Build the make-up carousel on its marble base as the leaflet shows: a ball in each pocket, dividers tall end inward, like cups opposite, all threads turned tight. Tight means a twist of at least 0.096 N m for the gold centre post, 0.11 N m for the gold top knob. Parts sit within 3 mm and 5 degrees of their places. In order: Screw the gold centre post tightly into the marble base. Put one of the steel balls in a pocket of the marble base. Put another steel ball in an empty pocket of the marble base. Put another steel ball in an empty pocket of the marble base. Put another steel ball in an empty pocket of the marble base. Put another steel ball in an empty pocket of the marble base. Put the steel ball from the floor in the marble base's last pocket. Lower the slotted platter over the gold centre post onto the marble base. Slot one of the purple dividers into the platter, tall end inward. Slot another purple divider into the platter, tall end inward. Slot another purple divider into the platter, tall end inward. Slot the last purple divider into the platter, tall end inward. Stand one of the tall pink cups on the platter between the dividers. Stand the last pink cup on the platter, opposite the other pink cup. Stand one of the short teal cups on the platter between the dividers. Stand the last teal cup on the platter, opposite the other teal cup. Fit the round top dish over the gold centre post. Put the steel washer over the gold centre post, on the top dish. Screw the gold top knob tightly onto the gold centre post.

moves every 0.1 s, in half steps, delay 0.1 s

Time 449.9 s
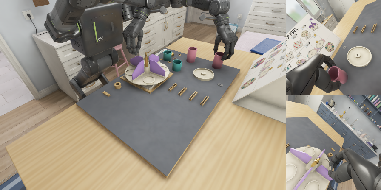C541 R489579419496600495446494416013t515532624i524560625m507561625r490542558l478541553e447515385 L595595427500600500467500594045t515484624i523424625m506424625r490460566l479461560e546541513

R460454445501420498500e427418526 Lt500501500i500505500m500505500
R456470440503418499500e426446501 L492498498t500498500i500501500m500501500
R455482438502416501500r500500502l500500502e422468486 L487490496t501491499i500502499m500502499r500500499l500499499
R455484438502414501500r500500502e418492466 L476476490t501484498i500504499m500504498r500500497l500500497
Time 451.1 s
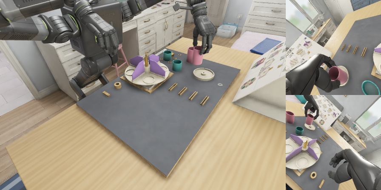C541 R465565386501600500589499454015t515532624i524562625m507562626r490541566l479539559e370532357 L559579413501600500466500594040t515482624i524427626m507427625r490460559l479460553e541526510

R472510462499468502500 L373458450r500499498l500499498e481464497
R481516475499486502500 L373458450e479464494
R490512488500496500500 L374456449e476464490
L374456449e472464488
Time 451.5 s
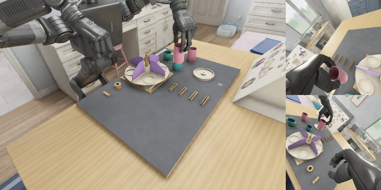C541 R461566380500600500596500472015t515532624i524562625m507562626r490541566l479539559e360542358 L535570404501600500466500594040t515482624i524427626m507427625r490459557l478459551e534516500

L373460450r500498499l500499499e469464487
L375470449e469468487
L396516457e483486489
L425566467e502504496
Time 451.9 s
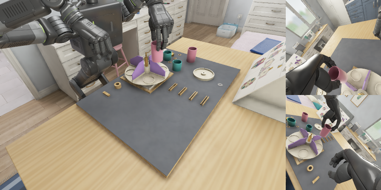C541 R461567380500600500596500473015t515532624i524562625m507562626r490541566l479539559e359543358 L510564394501600500467500594040t515482624i524427626m507427625r490457556l478458551e523507488

L461596483e522520509
L486592493499500502500e532522520
L499568497
L501544498
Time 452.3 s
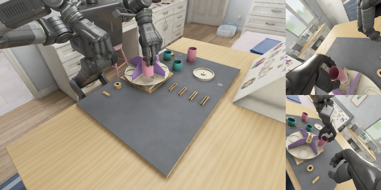C541 R461567380500600500596500473015t515532624i524562625m507562626r490541566l479539559e359542358 L503581392500600500466500594040t515482624i524427626m507427625r490457556l478458550e520509479

L499520497
hold
L499502497
hold
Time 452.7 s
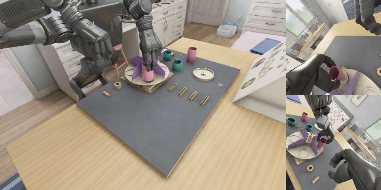C541 R461567380500600500596500473015t515532624i524562625m507562626r490541566l479539559e359542358 L503584392500600500467500594040t515482624i524427626m507427625r490457556l478458550e521511478

hold
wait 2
L501498498
hold
hold
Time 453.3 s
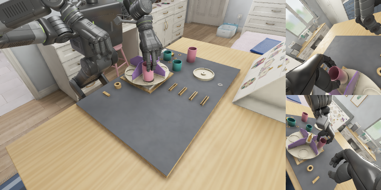C541 R461567380500600500596500473015t515532624i524562625m507562626r490541566l479539559e359542358 L503584392500600500467500594040t515482624i524427626m507427625r490457556l478458550e521511478

hold
L500500496
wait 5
L501504498499500502500
L504506497498500504500
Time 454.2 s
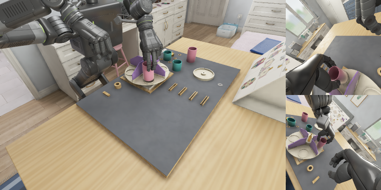C541 R461567380500600500596500473015t515532624i524562625m507562626r490541566l479539559e359542358 L503584392500600500467500594040t515482624i524427626m507427625r490457556l478458550e521511478

L504508497
L502508496
L499510497
L499510497
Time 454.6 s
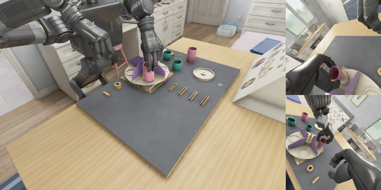C541 R461567380500600500596500473015t515532624i524562625m507562626r490541566l479539559e359542358 L504585392498600499467500594040t515482624i524427626m507427625r490457556l478458550e522512478

L499510497
L499508497
L499506497
hold
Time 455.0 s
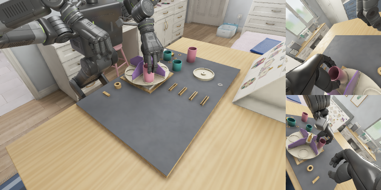C541 R461567380500600500596500473015t515532624i524562625m507562626r490541566l479539559e359542358 L504587392498600499467500594040t515482624i524427626m507427625r490457556l478458550e523513478

hold
R495502497 L497500496
hold
R496502498
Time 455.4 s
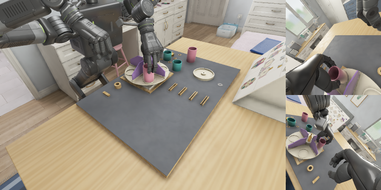C541 R461567380500600500596500473015t515532624i524562625m507562626r490541566l479539559e359542358 L504587392498600499467501594040t515482624i524427626m507427625r490457556l478458550e523513478

L499502497
hold
hold
L502500496t500492499i499504499m500503499
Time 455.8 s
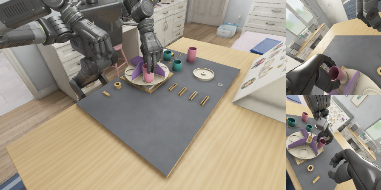C541 R460567380500600500596500473015t515532624i524562625m507562626r490541566l479539559e359542358 L503587392498600499467500594040t515482624i524427626m507427625r490457556l478458550e522513478

Lt499500500i500501500m500501500
L502498496t500501500i500499500m500499500
L501496498t500501500i500498500m500498500
L500484500t501501500i500497500m500497500
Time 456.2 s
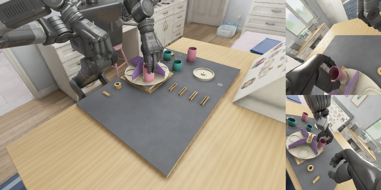C541 R460567380500600500596500473015t515532624i524562625m507562626r490541566l479539559e359542358 L504587391498600499467500594042t515484624i524426626m507427625r490457556l478458550e523513478

L504472504t500502500i500497500m500497500
L524458519500494500500t500508500i500491500m500491500r500502504l501502502
L548456539500490500500t500511500i500488500m500488500r500501504l501502505
L572470562500484500500t500508500r500502507l500501504e548490629
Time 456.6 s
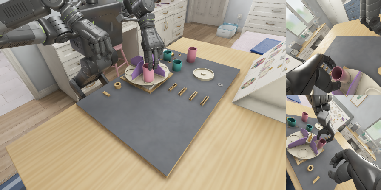C541 R460567380500600500596500473015t515532624i524562625m507562626r490541566l479539559e359542358 L505582393498600499466500594049t515486624i524422626m507422625r490457556l478459551e523512481

L588494579501480498500l500501506e550500638
L594508585501476498500r499500504e549510640
L596512586501474498500r500500502l501501504e546520641
L594514585503472499500r500500502e539526638
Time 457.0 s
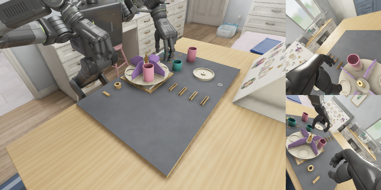C541 R461567381500600500596500473015t515532624i524562625m507562626r490541566l479539559e359542358 L522579408499600498454501589067t515494624i524412626m507412625r490459563l478461557e529510498

L594514585503472499500e536538639
L592512584503472499500r500501501e539558638
L594514585503472499500r500501501e537572637
L596516586503474499500e532582634
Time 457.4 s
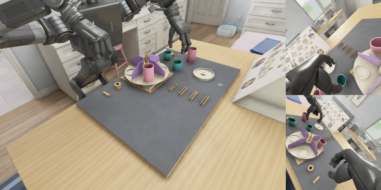C541 R460567380500600500596500473015t515532624i524562625m507562626r490541566l479539559e359543358 L541581425499600498438501578067t515495624i524412626m507412625r490459565l479461559e534514515

L593514582503476499500e520578626
L579516570501482498500e509568612
L561522557501486498500e505564594
L539524535e504560578
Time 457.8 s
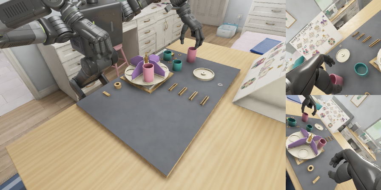C541 R461567381500600500596500473015t515532624i524562625m507562626r490541566l479539559e359543358 L559584441499600499426500567067t515495624i524412626m507412625r490460566l479461559e538524531

L521522517503496499500e505554558
L507514504
hold
hold
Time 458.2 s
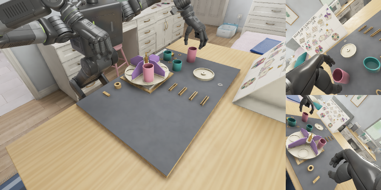C541 R460567381500600500596500473015t515532624i524562625m507562626r490541566l479539559e359543358 L565588447500600500424500565067t515495624i524412626m507412625r490460566l479461559e540530536

hold
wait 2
L495502497
hold
hold
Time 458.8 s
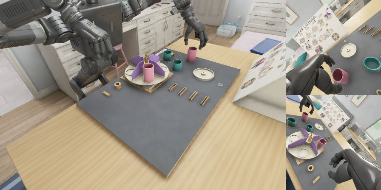C541 R460567381500600500596500473015t515532624i524562625m507562626r490541566l479539559e359543358 L565588447500600500424500565067t515495624i524412626m507412625r490460566l479461559e540530536

L497500496
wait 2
L497516496t500495500i500504500m500505500
L497530496
L498540499t500495500m500505500
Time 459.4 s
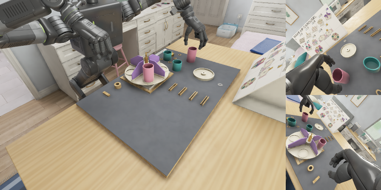C541 R460567381500600500596500473015t515532624i524562625m507562626r490541566l479539559e359543358 L565589446500600500424500565066t515494624i524412626m507413625r490460566l479461559e540530536

L499534497t500495500i500504500m500505500
L497522496t500496500i500504500m500505500
Lt500496500i500504500m500505500
Lt500496500i500505500m500505500
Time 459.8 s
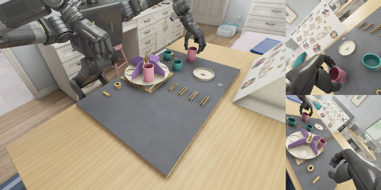C541 R460567381500600500596500473015t515532624i524562625m507562626r490541566l479539559e359543358 L565595446500600500424500565054t515488624i524418626m507420625r490460566l479461559e541533535

Lt500496500i500505500m500505500
Lt500496500i500505500m500505500
Lt500496500i500506500m500505500
Lt500501500i500506500m500501500
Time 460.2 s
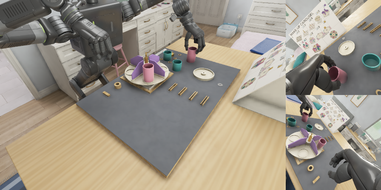C541 R460567380500600500596500473015t515532624i524562625m507562626r490541566l479539559e359543358 L565595446500600500424500565045t515484624i524423626m507425625r490460566l479461559e541533535

L496498498i500506500
L496486498t500497499i500502499m500502499
L491470496t501489499i499503499m500505499r500499499l500499499
L471444490500492500500t501483498i499504499m500507498r500500497l500500497
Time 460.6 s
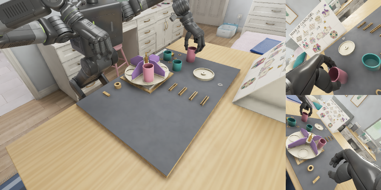C541 R460567380500600500596500473015t515532624i524562625m507562626r490541566l479539559e359543358 L565594447500600500424500565043t515486624i524428626m507427625r490460566l479461559e541532535

L445428484500484500500t501483498i499506499l501500497e484476523
L411430476500474500500i499508499m499508498r500500497l501500497e482462505
L388444469500466500500m499509498r500500497l501499497e481454484
L378458466502458501500r500500497e480452468
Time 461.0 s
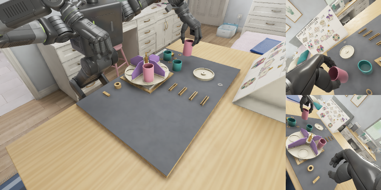C541 R460567381500600500596500473015t515532624i524562625m507562626r490541566l479539559e359543358 L556582444500600499418501557040t515482624i524427626m506427625r490460563l479461556e538524532

L378462466502454501500r500500497l500500498e475448456
L377462468502452501500r500500497l500500498e467446450
L376462467500454500500e459444448
L377462468500454500500e452448449
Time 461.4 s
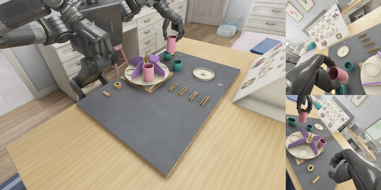C541 R460567380500600500596500473015t515532624i524562625m507562626r490541566l479539559e359543358 L532574439500600500405500530040t515483625i524428626m506428626r491460559l479460553e531509513

L378468466502456501500r499499498l500499499e448454452
L382494468502460501500e452468452
L394526470501466503500e463484453
L432558480499480502500
